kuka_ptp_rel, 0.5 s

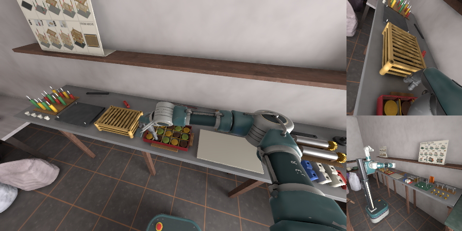R joints 79 15 -90 105 54 -57 41, 464 189 66, 4 6 -100, 55 83 7, 94, tips 15 -11 124, 23 103 125, 4 94 126, -10 40 66, -21 39 60. Torso joints 640. Base. Head 9 46. Camera 134 11 542, 69 10 -72, 15 -99 0

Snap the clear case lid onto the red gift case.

PTP_REL {A1 0.26, A2 0.69, A3 0.38, A4 -1.39, A5 -0.76, A6 -1.28, A7 2.60}
GRIP(84.7)
SET_thumb({thumb_x -0.1, thumb_y 9.3, thumb_z 0.7})
SET_index({index_x -0.1, index_y -10.9, index_z 0.5})
SET_middle({middle_x 1.0, middle_y -8.3, middle_z -0.7})
